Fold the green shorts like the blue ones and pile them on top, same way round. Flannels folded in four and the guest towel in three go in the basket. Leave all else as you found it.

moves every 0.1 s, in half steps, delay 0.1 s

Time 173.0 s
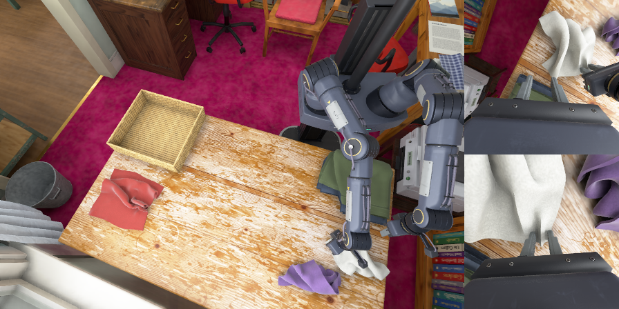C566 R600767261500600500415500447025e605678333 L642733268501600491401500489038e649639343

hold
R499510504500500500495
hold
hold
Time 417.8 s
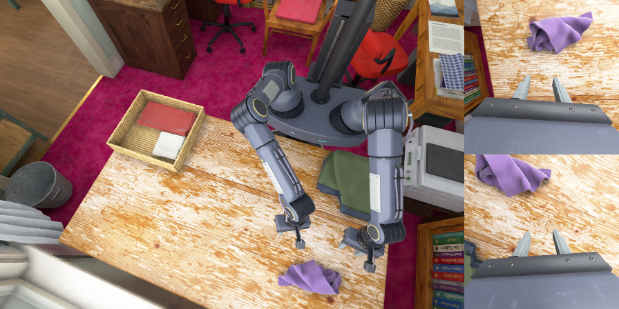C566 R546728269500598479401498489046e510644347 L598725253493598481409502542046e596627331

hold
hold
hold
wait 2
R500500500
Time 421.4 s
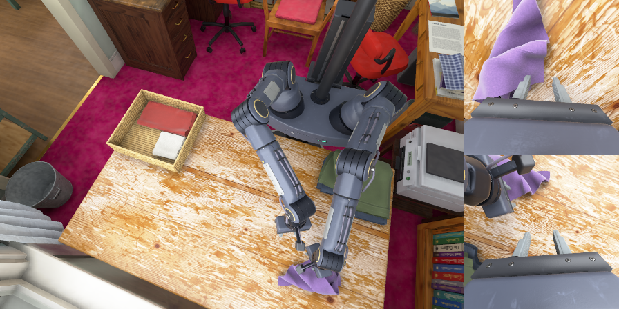C566 R546728268500598479400498490046e511645346 L573762244501600496473504596046e591667314

L500512508
L500514506
L501514504
L500512502
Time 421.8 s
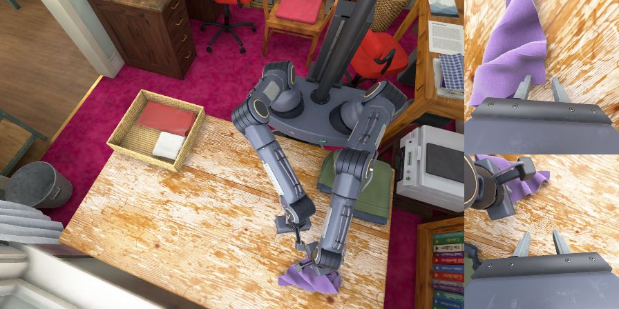C566 R546728268500598479400498490046e511645346 L573765245501600496473504596043e591668314

L500512502
hold
hold
L503504503500500500500
hold
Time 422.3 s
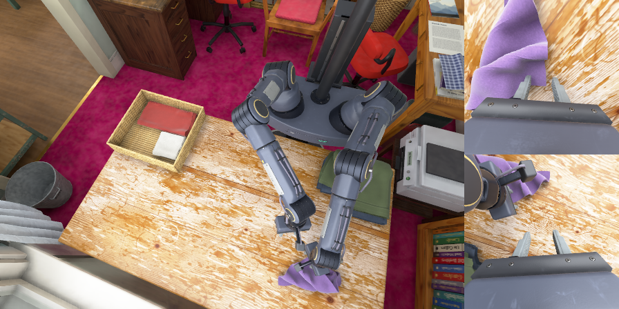C566 R546728268500598479400498490046e511645346 L573766245501600496473505596043e591669314

hold
hold
L500504502
L500506502
hold
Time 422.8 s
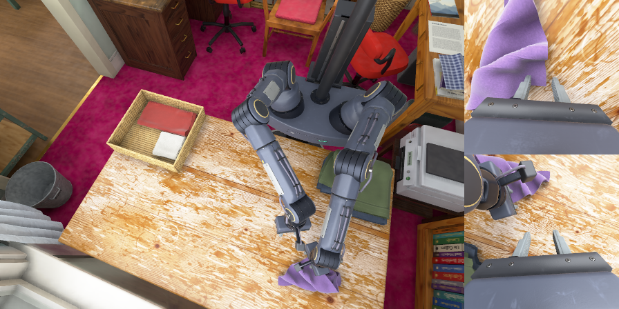C566 R546728268500598479400498490046e511645346 L573766245501600495473505596043e591669314

L503506503
hold
L501508504500500500495
hold
L503506503
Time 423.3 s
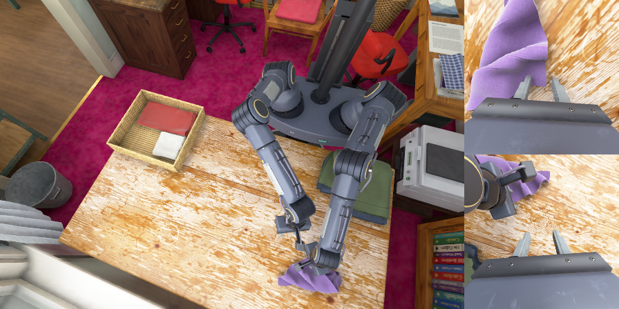C566 R546728268500598479400498490046e511645346 L573767245501600495473505596043e590670314

hold
L501506504502500500495
L503508503
L502506501500500500494
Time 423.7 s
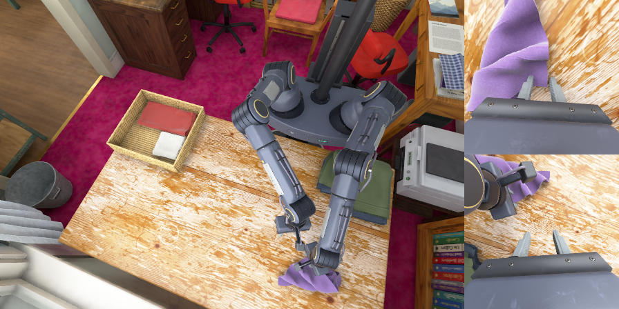C566 R546728268500598479400498490046e511645346 L573767245501600494473506596033e590670314

L504506499
L504506499500500500496
L503506497
L503506497500500500495
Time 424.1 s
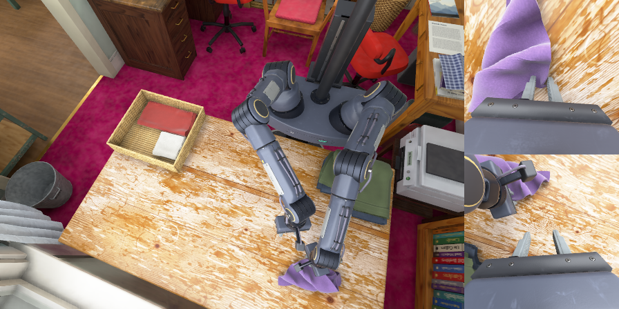C566 R546728268500598479400498490046e511645346 L573767244502600494473506596023e591671314

L505508497498500500500
L505506497498500499495
L503506497498500499500
L503506497498500499493
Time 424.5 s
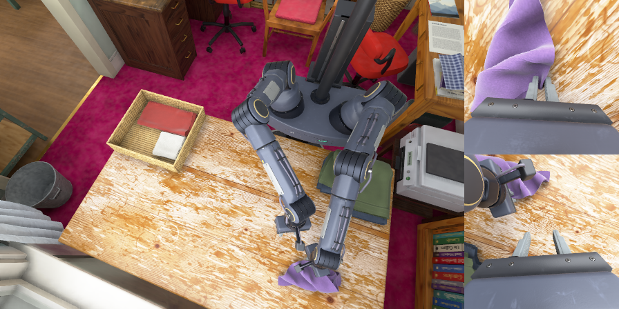C566 R546728268500598479400498490046e511645346 L573767243502600492473508596013e591671314

L505506497496500499494
L505504497494500500495
L505506497493500498500
L505506495493500498500
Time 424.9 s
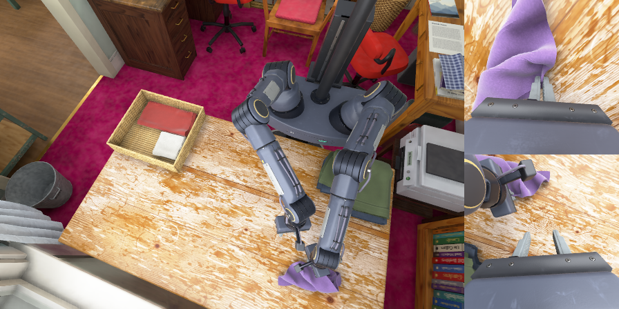C566 R546728268500598479400498490046e511645346 L574767242502599489473511596005e590670314

L503504497489500497500
L503504497486500495500
L503504497489500497500
hold
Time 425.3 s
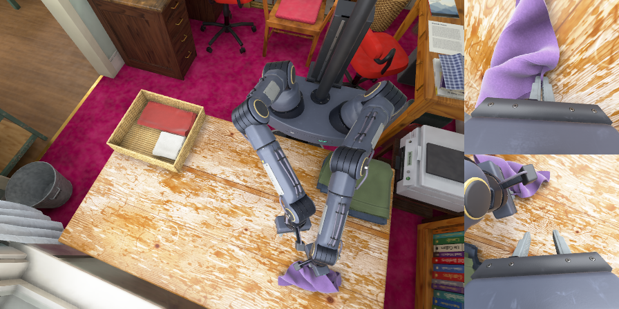C566 R546728268500598479400498490046e511645346 L574767241505598482474518595003e587669317

L502506501
L502506501
hold
hold
R487498507502490501500 L505492505504498501500
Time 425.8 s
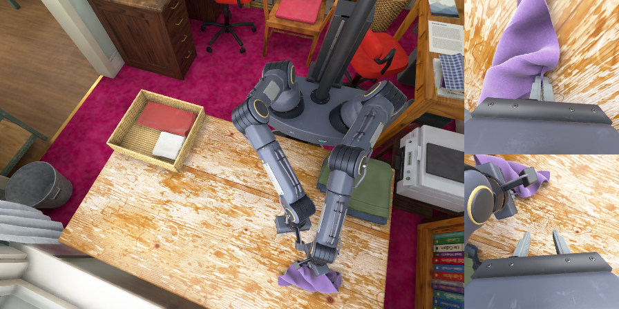C566 R546728268500598479400498490046e511645346 L574767241505598480474520594003e587668317

R474496513505478505500 L506476509507496502500
R467494515505474505500e473508509 L507466511507496504500
R467494515505474505500 L506462515507496504500
R468496512505474505500 L504464517509496502500
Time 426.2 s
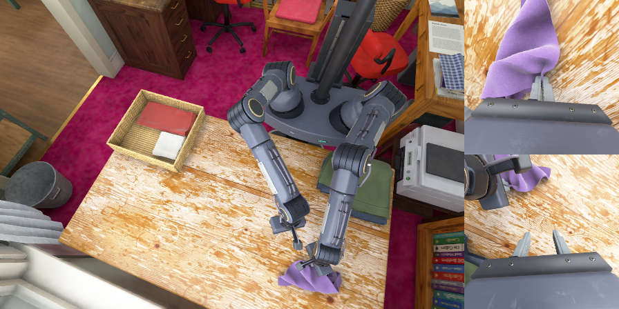C566 R540726270501598482403496476046e508645347 L575762242504599485471516594003e588665317

R471498509505472505500 L503464520509498502500
R473498509505472503500 L503464522509496502500
R474498511505474503500 L503464522507494502500
R475498508505474505500 L502462526507490502500
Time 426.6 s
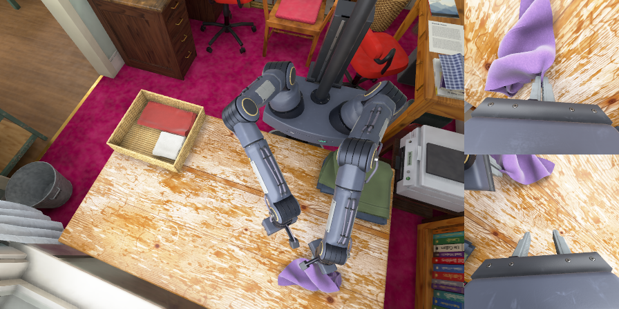C566 R534726272501599486410495456046e504646349 L575754246502600491468510594003e589657318

R477500508507474504500 L502462531505486503500
R481500505507474504500 L501460537504484501500
R483500504505474505500 L500460541504484501500
R482502502503468503500 L501458543504484501500e491458531
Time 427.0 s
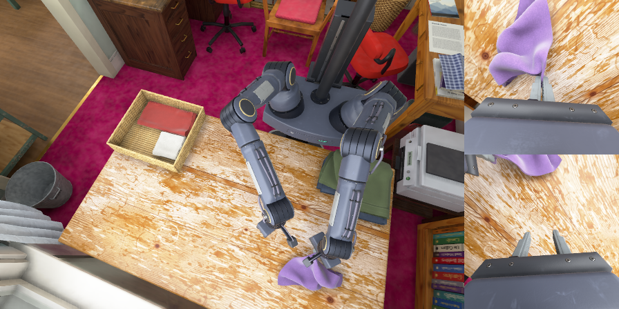C566 R529725273500600491420495440046e502648349 L575746253502600494459506591003e589649322

R484502502503464503500 L502460547507484502500e492460533
R484504502502464501500 L500464549507484502500e496460532
R486504501502464501500 L500468549504484501500
R487504499502464501500 L500472549504486501500
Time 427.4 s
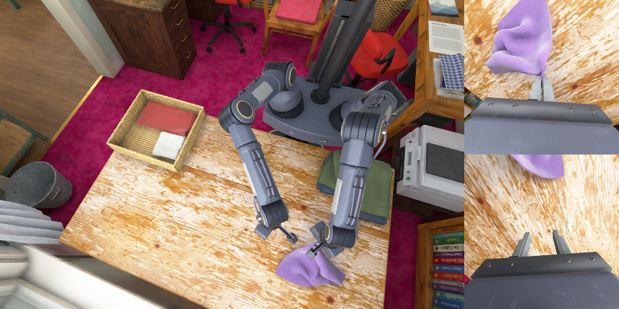C566 R525726273501600493439495421046e501650349 L575737262501600498449502586003e587639329

R487504499502464501500 L500476549504486501500
R487508499502464501500 L500484548502486501500
R487508497500464502500 L500488548502486501500
R489508497500464502500e498520492 L502490549502488500500
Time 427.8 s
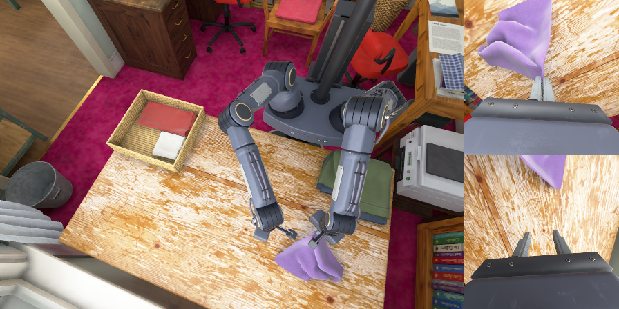C566 R523727272502600495462496407046e500652349 L575733273500600500440500580003e587631336

R489508497503464503500 L502490549500488500500
R489510497503464503500 L500490549500488500500
R492510494502464501500 L501492551500488500500
R492512494502464501500 L501494553500488500500e491480539
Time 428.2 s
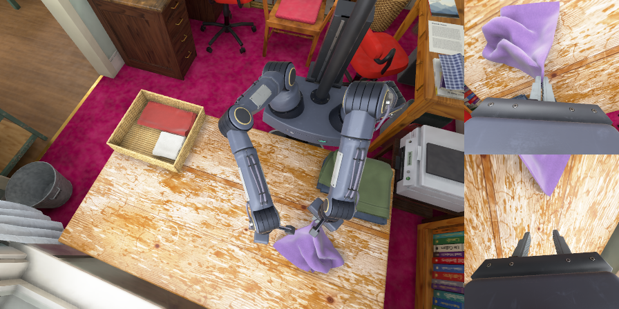C566 R520728271501600497489497401046e500656348 L575730283500600500433500575003e586625344

R494512493502464501500 L501494551500488500500e493482539
R494512491500464502500 L501494551502488500500e497482538
R496514491502464501500 L502496555502488500500e500482539
R497512488502464501500 L502498555500488500500e498482540
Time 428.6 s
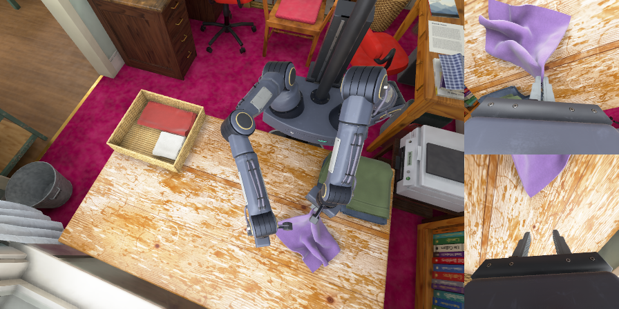C566 R518731269501600499515499401046e501660346 L575729294500600500427500569003e585621352

R498512490500466502500 L501500551500488500500e499484537
R499510494500478502500 L502500532e500490523
L501500512
hold
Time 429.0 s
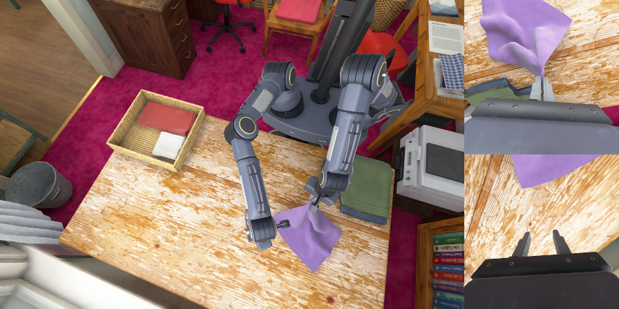C566 R517733267500600500535500406046e504663343 L574728302500600500423500564003e585618359

hold
hold
hold
R518512520500498500500
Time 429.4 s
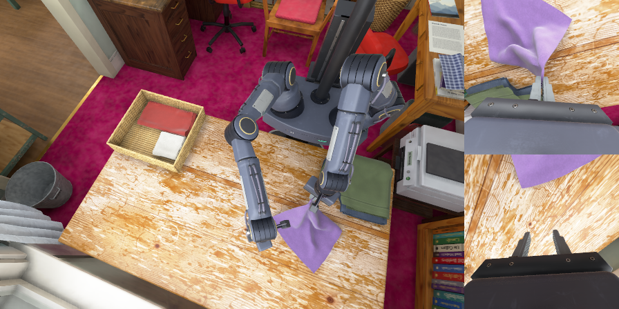C566 R517733267500600500534500406046e504663343 L574728302500600500423500564003e585618359

R532526537500494500497
R538532544500492500500
R535530539500492500500
R535532539500492500500e482504511
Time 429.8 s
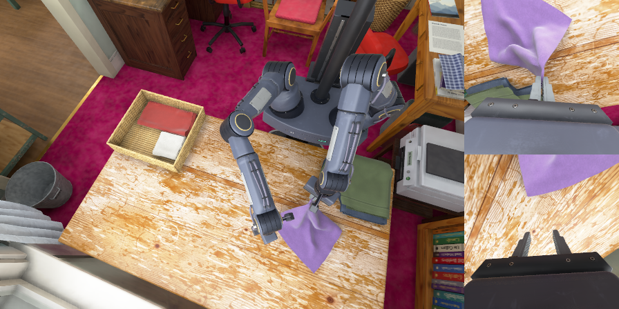C566 R524739275500600500539500408043e500661346 L574728302500600500423500564003e585618359

R532532535500492500500e487504507
R529534532500492498500e491504504
R528534530500492500500e495504503
R528534528500494500500 L502502501
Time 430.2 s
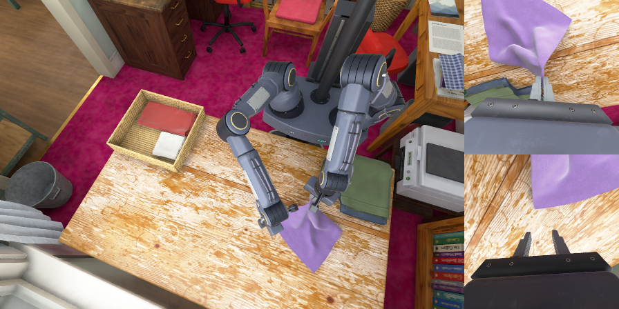C566 R530745281500600500544500410043e497661348 L574728302500600500423500564003e585618359

R527534524500494500500
R522536523500492500500
R521536519500492498500
R520536515498494499500
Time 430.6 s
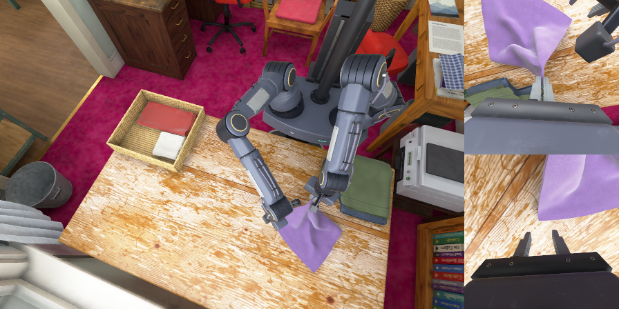C566 R535752286500600500548500412043e497663347 L574728302500600500423500564003e585618359

R520538514496496499500
R518540514495496497500
R516538513497494497500
R513534509498494499500e498520499
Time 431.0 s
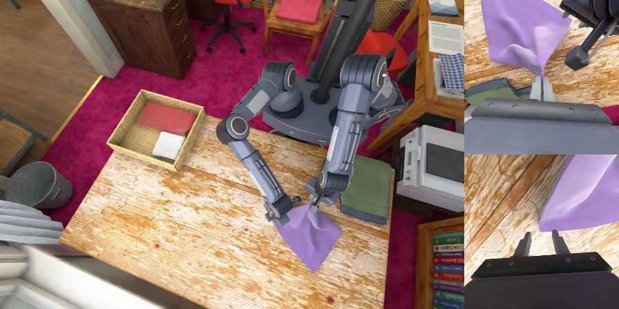C566 R538760289502600497551497414043e497666347 L574728302500600500423500564003e585618359

R510526506e500516498
R508524506e501512498
R507518504498500500500e501510498
R505510503e500502500
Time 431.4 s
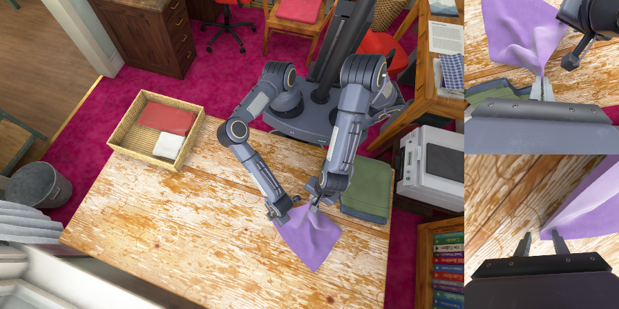C566 R540766290502600496553496415043e497670346 L574728302500600500423500564003e585618359

hold
hold
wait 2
R500504500
R500508500
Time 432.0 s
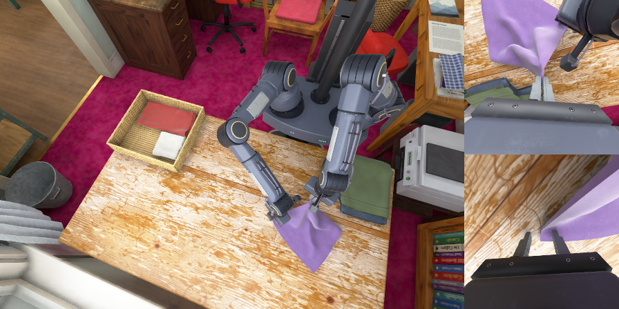C566 R540766290502600496553495415043e497671346 L574728302500600500423500564003e585618359

R500510502
R502508501
R500508502
hold
R500506502500500500495
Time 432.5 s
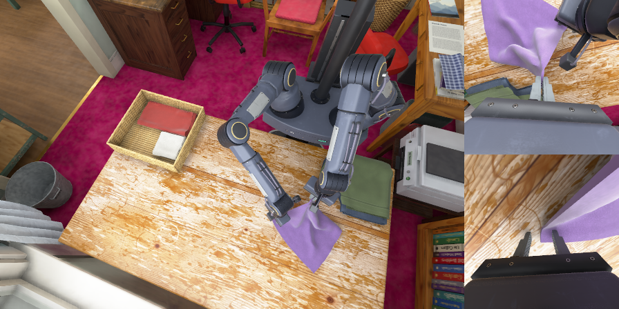C566 R540767290502600496553495415043e497671346 L574728302500600500423500564003e585618359

hold
hold
R500508502
R500508502502500500495
